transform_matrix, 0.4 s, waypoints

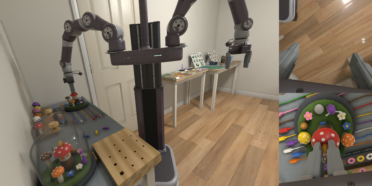R -61 -625 926, 0 0 -100, 79 62 0, 13. L 66 545 1058, 0 0 -100, 0 100 0, 94. Base. Camera 879 25 1199, -94 -10 -32, -8 99 -8
right matrix: -0.616 0.788 0.004 -0.061 0.788 0.616 0.000 -0.625 -0.002 0.003 -1.000 0.926; gripper: 0.013
left matrix: -1.000 0.000 0.001 0.066 0.000 1.000 0.000 0.545 -0.001 0.000 -1.000 1.058; gripper: 0.094
base: 0.000 0.000 0.000

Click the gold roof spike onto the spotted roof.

right matrix: -0.616 0.788 0.003 -0.060 0.788 0.616 -0.001 -0.625 -0.003 0.002 -1.000 0.923; gripper: 0.000
left matrix: -1.000 0.000 0.000 0.066 0.000 1.000 -0.001 0.546 0.000 -0.001 -1.000 1.058
